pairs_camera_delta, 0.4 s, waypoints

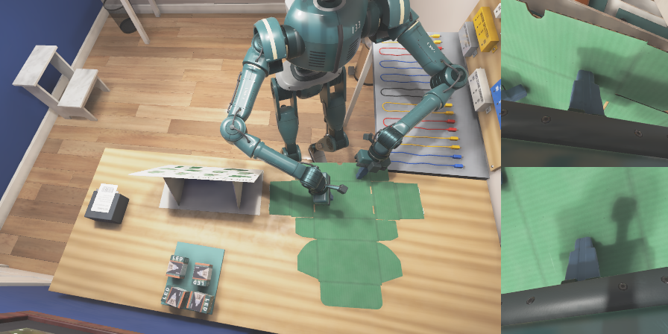R 306 117 1030, 52 39 76, -12 91 -39, 0. L 430 34 1053, -17 62 77, 98 15 10, 0. Base. Camera 1035, -11 -40 -91

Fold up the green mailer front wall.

R: position x=+4 y=+15 z=-19 rotation rx=-0.4 ry=-0.4 rz=+0.5 | L: position x=-12 y=-52 z=-25 rotation rx=-4.9 ry=-4.5 rz=-1.1 grip=+1 | base forward=+0 left=+0 turn_left=+0.0
